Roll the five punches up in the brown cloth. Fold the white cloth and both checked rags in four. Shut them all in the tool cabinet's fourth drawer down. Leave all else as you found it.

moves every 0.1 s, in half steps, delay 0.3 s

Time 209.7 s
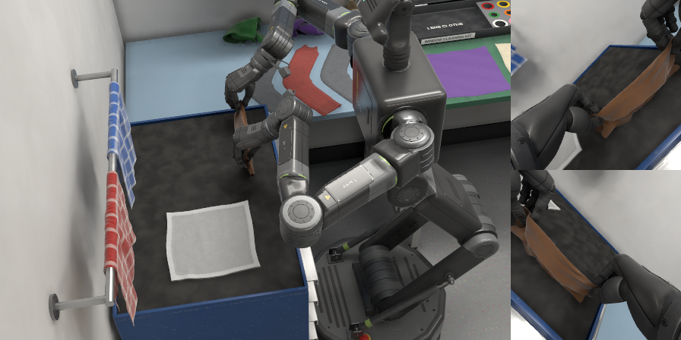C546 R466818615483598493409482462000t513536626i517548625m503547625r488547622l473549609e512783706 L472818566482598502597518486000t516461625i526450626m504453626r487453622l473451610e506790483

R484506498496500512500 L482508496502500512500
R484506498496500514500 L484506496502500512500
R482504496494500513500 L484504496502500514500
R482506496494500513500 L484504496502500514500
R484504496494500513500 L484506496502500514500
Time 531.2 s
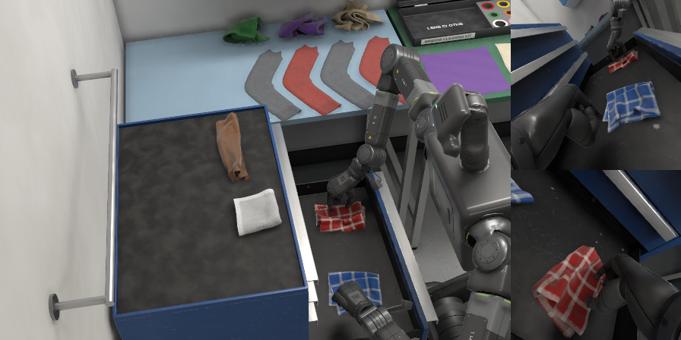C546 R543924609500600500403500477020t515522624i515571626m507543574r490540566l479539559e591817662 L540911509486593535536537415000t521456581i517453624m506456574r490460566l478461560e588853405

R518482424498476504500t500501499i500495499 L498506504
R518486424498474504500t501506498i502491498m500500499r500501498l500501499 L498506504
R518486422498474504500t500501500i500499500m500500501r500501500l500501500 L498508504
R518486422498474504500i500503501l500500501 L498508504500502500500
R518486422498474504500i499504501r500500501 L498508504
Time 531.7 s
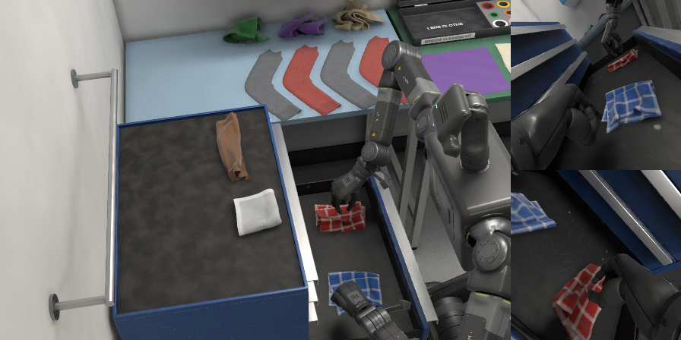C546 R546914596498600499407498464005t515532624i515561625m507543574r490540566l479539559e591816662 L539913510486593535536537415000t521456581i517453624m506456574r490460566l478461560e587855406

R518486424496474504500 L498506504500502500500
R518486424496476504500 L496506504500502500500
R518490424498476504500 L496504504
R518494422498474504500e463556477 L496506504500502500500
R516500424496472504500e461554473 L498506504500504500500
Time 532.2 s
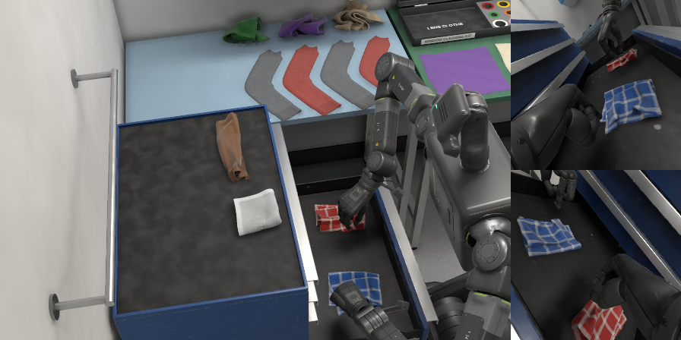C546 R550911577495600497417494444004t515533624i516560625m507544575r490541566l479539560e586826660 L539915511486593535535537414000t521456581i517453624m506456574r490460566l478461560e585855407

R516506424494470504500e461552471 L498506504
R516512426492470504500 L498506504500502500500
R516514424492470504500 L498506504500502500500
R514514424492470504500 L498506504500504500500
R514516426492470504500 L496504504
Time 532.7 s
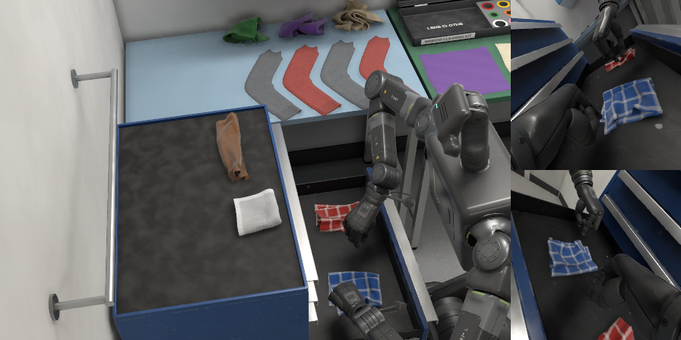C546 R554911558493599492432490427004t515533624i516560625m507544575r490541566l479539560e578839655 L538917512487593535533537413000t521456581i517453624m506456574r490460566l478461560e582854408

R514516424492470504500 L496506504500504502500
R516516426492470504500 L496506504
R516516426492470502500e451536447 L498506506500504500500
R516516426492470504500e449530443 L498504506
R514514430494472504500e453526443 L498504504500502500500
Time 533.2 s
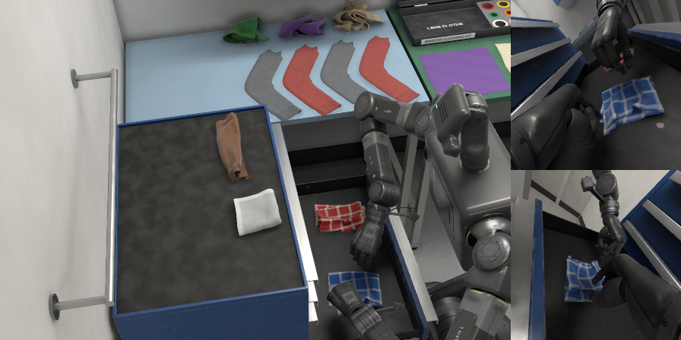C546 R557915540492598484453482414004t515533624i516560625m507544575r490541566l479539560e569852645 L537918514488593535531537413000t521456581i517453624m506456574r490460566l478461560e579853410

R513512438494476504500e461522449 L498504504500502500500
R511510452496480502500e469516459 L500504504
R509506462496484502500e475512469 L498502504500502500500
R505502476e486506478
R502500490498496500500e494502490
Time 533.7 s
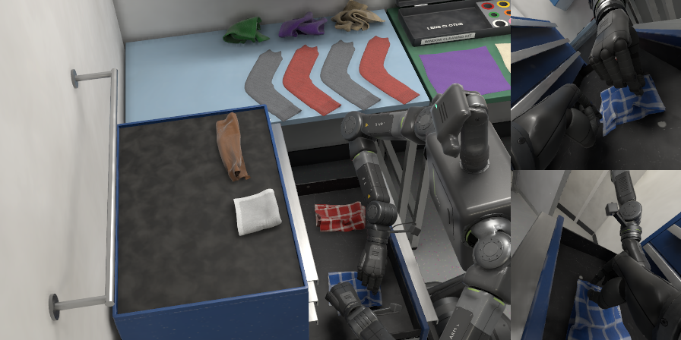C546 R561919522494597477475477406004t515533624i516560625m507544575r490541566l479539560e558860632 L536920515489593536529537412000t521456581i517453624m506456574r490460566l478461560e575852411

R502500498e498500498
hold
hold
hold
hold
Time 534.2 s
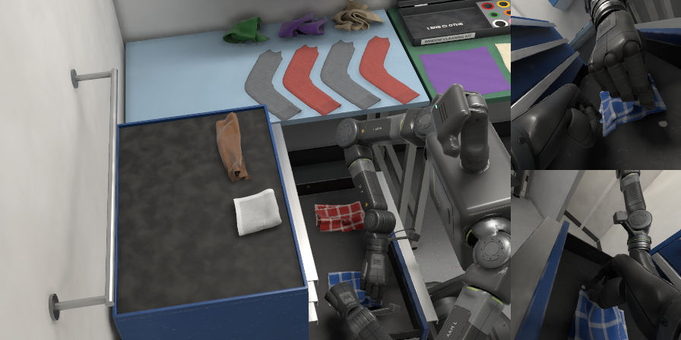C546 R562920516495597475483474405004t515533624i516560625m507544575r490541566l479539560e555861627 L536921515489593536528537412000t521456581i517453624m506456574r490460566l478461560e573851412

R502502500
R502506500
R502510500
R500510500
R500510502
R500508502
R502510502
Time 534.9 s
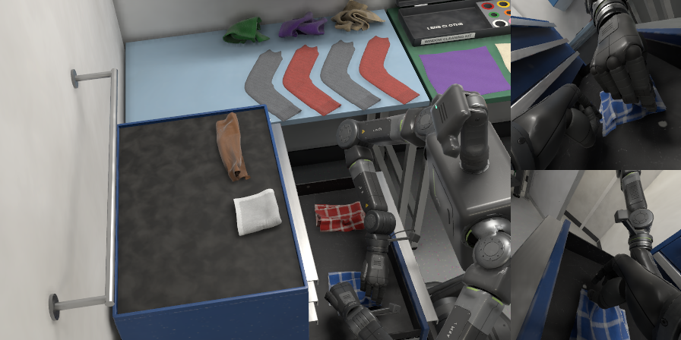C546 R562921516495597475482474405004t515533624i516560625m507544575r490541566l479539560e555862627 L536921515489593536528537412000t521456581i517453624m506456574r490460566l478461560e573851412

R502510500
R502510500
R502508500
R502510500
R502510500
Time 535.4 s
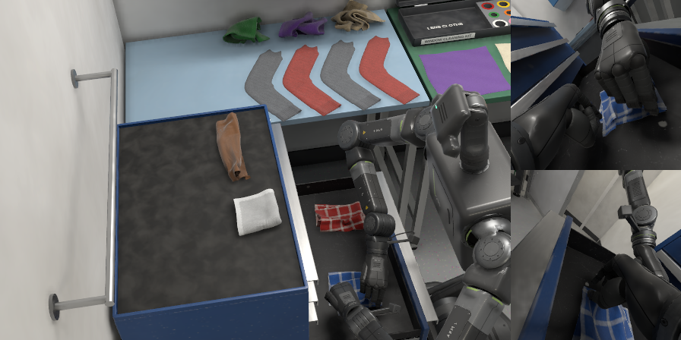C546 R562924517495597475483474405004t515533624i516560625m507544575r490541566l479539560e556863627 L536921515489593536528537412000t521456581i517453624m506456574r490460566l478461560e573851412

R500510500
R500508500
R502498500t500499500
hold
Rt500497501
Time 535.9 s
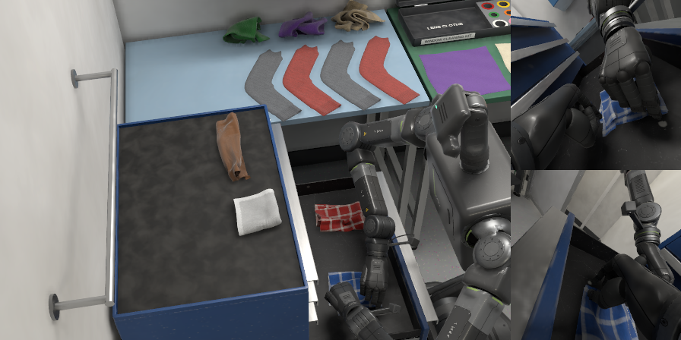C546 R562926516495597475483474405003t515534624i516560625m507544575r490541566l479539560e557864626 L536920515489593536528537412000t521456581i517453624m506456574r490460566l478461560e573851412

hold
R500498502t500497501
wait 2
L502500500
L502504500
L502506500
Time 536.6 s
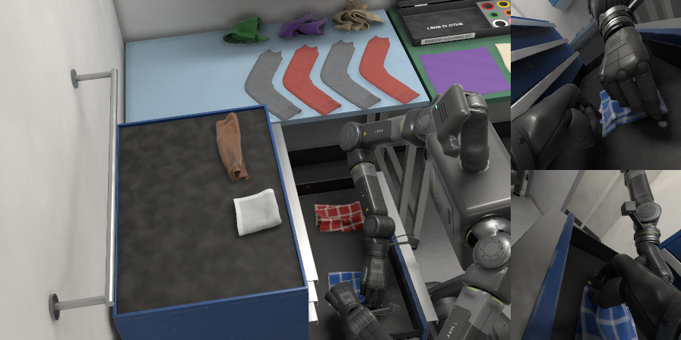C546 R562926517495597475483474405004t515533624i516560625m507544575r490541566l479539560e557864627 L536921515489593536528537412000t521456581i517453624m506456574r490460566l478461560e573851412

L500508502
L500508502
L502510502
L502510500
L502510500
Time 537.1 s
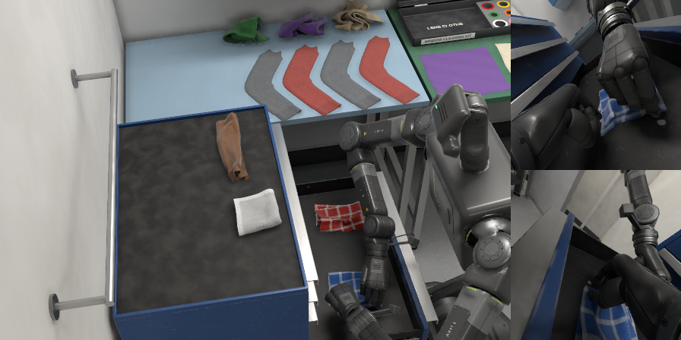C546 R562926517495597475483474405004t515533624i516560625m507544575r490541566l479539560e557864627 L536922515489593536528537412000t521456581i517453624m506456574r490460566l478461560e573851412

L500508500
L502510502
L500510502
L502510500
L500510500
